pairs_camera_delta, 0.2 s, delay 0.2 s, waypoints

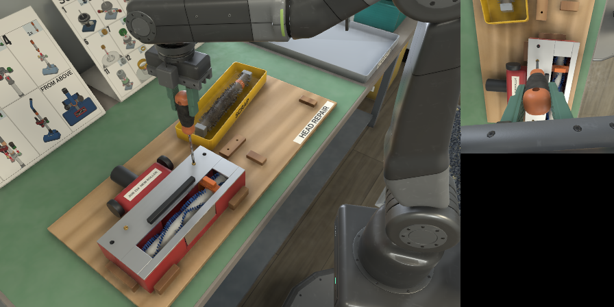R -90 -94 743, 3 67 74, 88 33 -33, 31. Base. Camera 1600, -3 -67 -74

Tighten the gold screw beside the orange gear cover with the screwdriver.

position x=+0 y=+1 z=+4 rotation rx=+1.3 ry=+37.4 rz=+40.8 grip=-9 | base forward=+0 left=+0 turn_left=+0.0
